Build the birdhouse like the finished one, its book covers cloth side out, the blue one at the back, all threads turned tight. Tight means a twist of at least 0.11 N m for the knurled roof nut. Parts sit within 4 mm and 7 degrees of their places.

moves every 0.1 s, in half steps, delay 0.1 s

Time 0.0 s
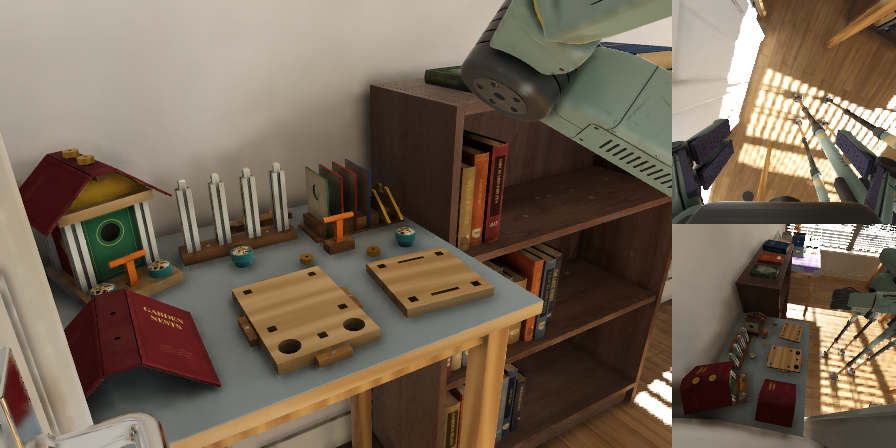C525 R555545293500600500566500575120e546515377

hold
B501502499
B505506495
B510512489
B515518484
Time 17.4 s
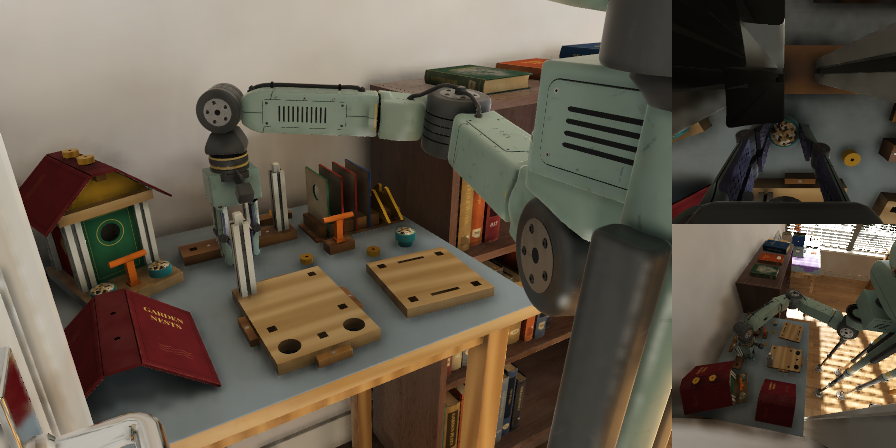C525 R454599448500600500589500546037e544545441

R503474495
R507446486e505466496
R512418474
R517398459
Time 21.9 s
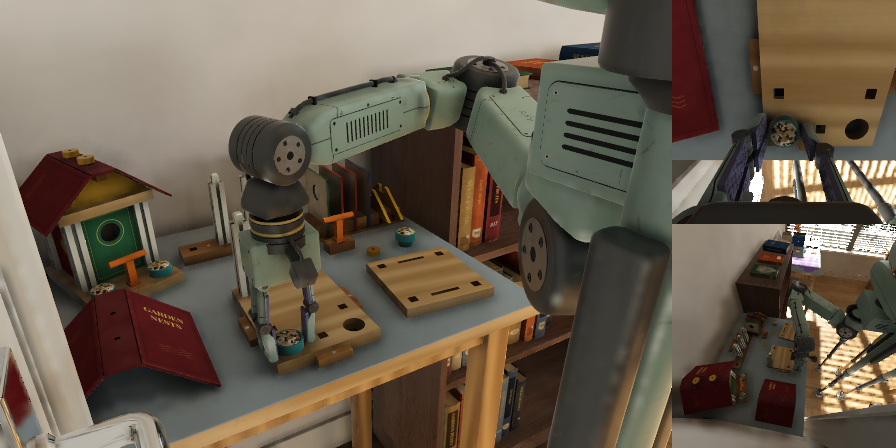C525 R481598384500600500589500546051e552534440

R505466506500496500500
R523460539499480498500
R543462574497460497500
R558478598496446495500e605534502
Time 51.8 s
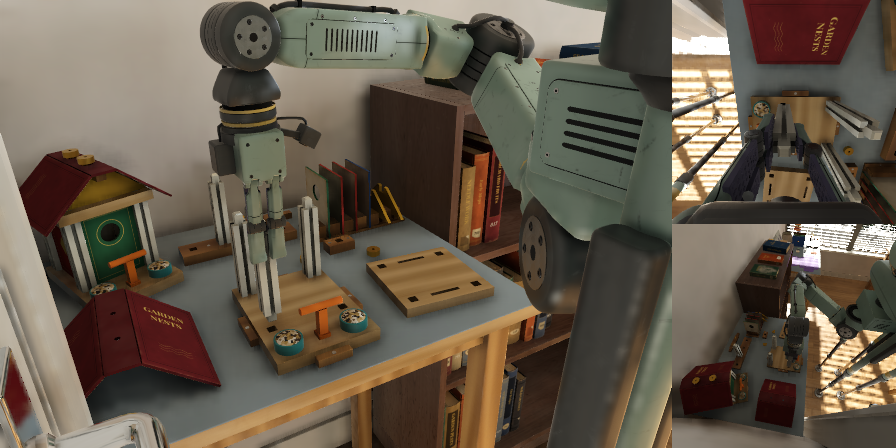C525 R475570394500600500454500589023e553521436

R500504500
hold
hold
R500500500
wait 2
R500502500
R500506500
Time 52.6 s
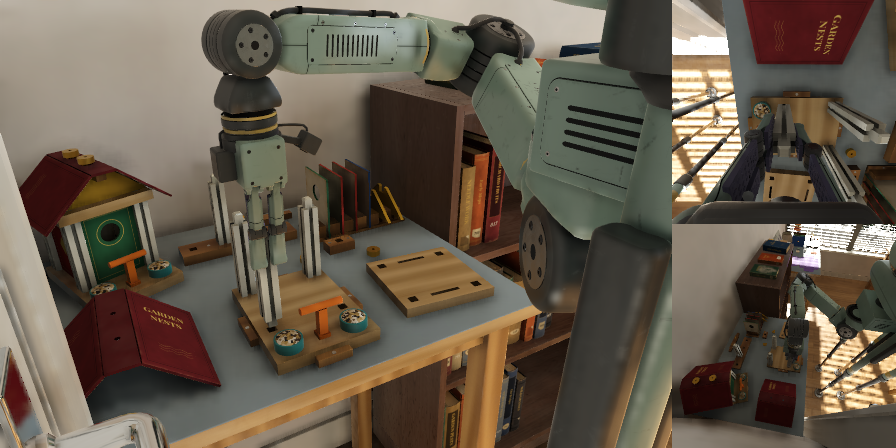C525 R475571393500600500454500589023e553522437

R499510498
R499512498
R500512500
R500512500
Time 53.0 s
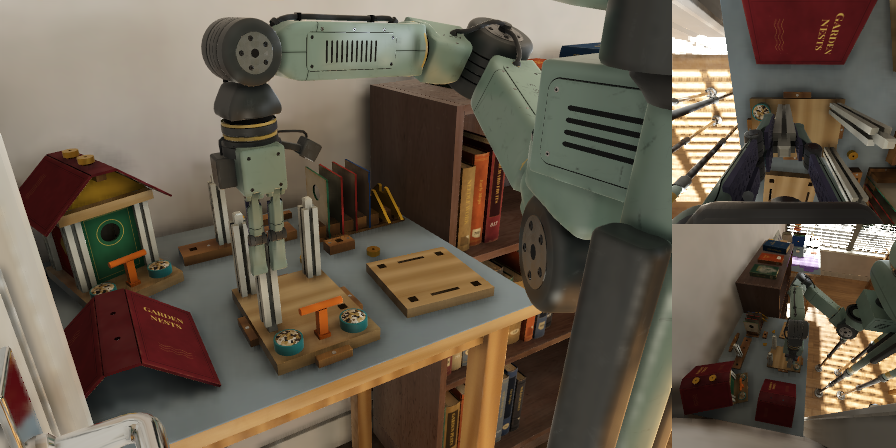C525 R475574393500600500454500589023e553523437

R500512500
R500512500
R500510500
R500510500
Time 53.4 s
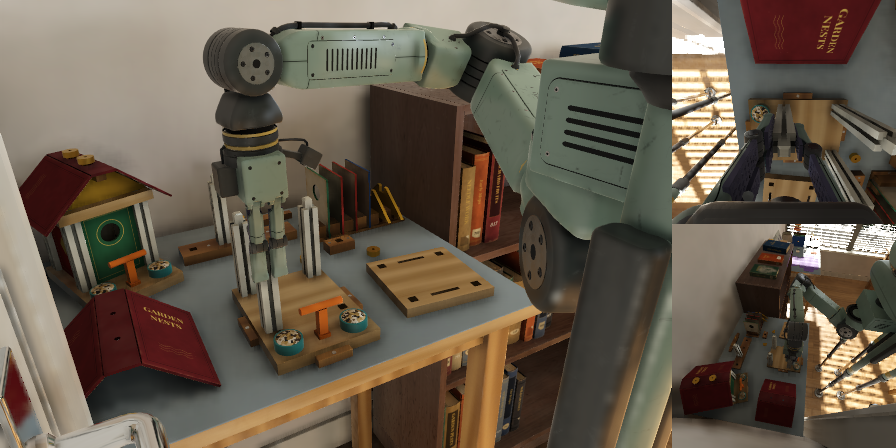C525 R475576393500600500454500589023e553524437

R500508500
hold
hold
R498504501499498498519
hold
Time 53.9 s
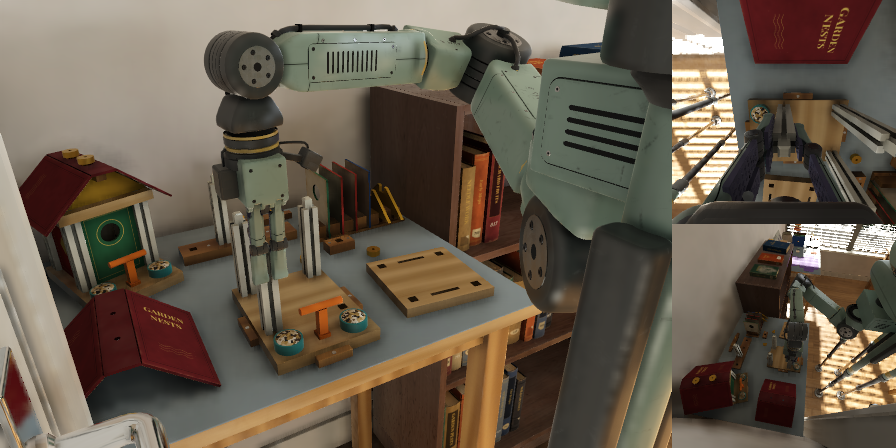C525 R475577393500600500454500589023e553524438

R500502500500500500500
R500494500
R500478500e502484493
R500462500e502476490
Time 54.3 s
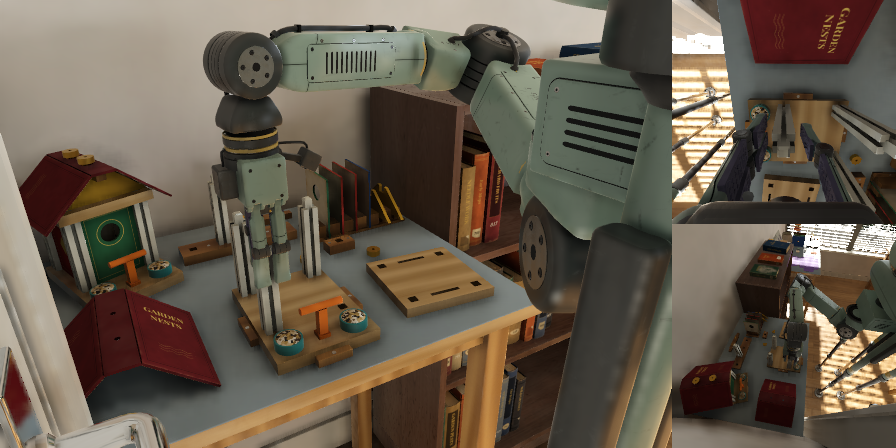C525 R474575393500600500454500589042e553523437

R500444500
R498432504
R488428526
R476432552e491478489
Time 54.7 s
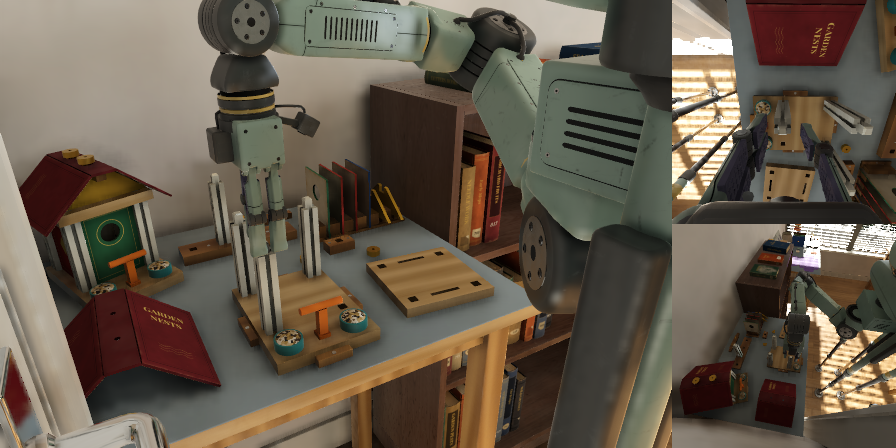C525 R474564394500600500453500589042e553520436

R463456582e488492495
R454484600e481508503
R451500608e475516505
R450502611e469514503
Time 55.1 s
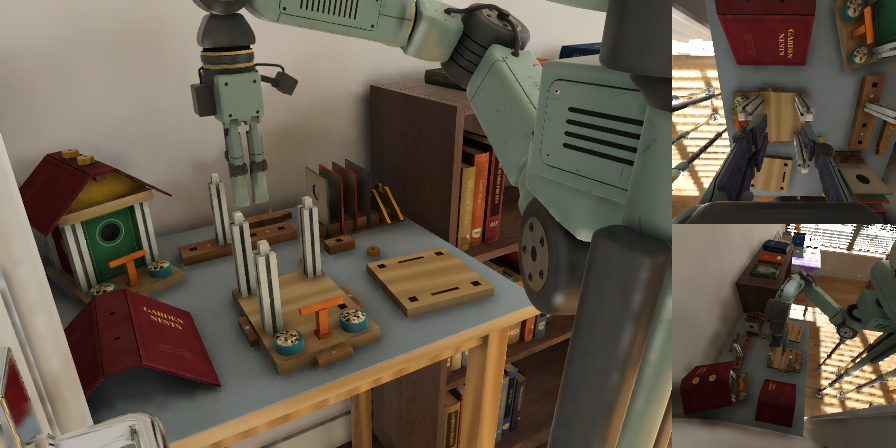C525 R465556415500600499454501589042e549519435

R450502611e463512500
R449502610e456510498
R449504612e448510495
R451504608503500500500e443510491
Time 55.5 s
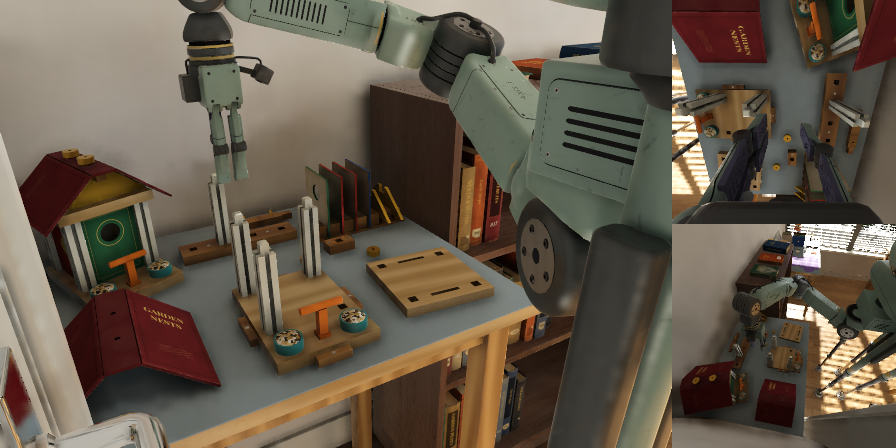C525 R454556438501600499453502588042e540521435

R450504611e433510486
R451508605e428510480
R461528586e440520485
R473550560e462528496
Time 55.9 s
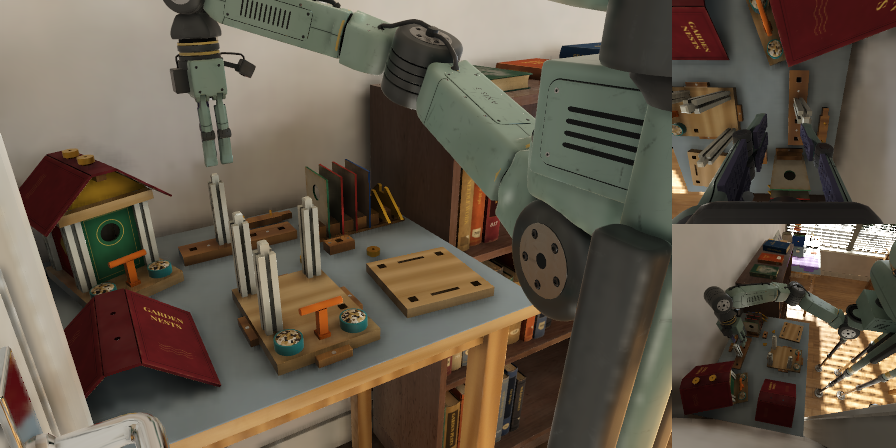C525 R445558459501600498454502589042e525524431

R486562533e490528506
R493564511e509528513
R498560501e516528515
R500552500e512524514
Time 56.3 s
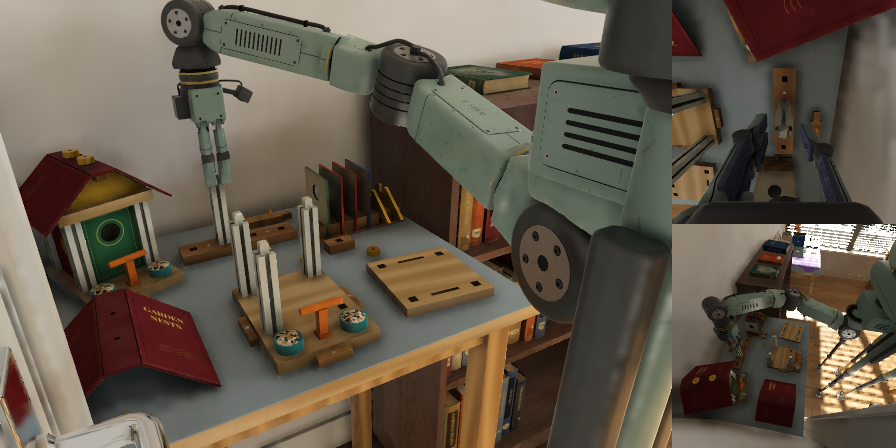C525 R443571463501600500453501589042e525530433

R500538500
R500524500
R500510500
hold
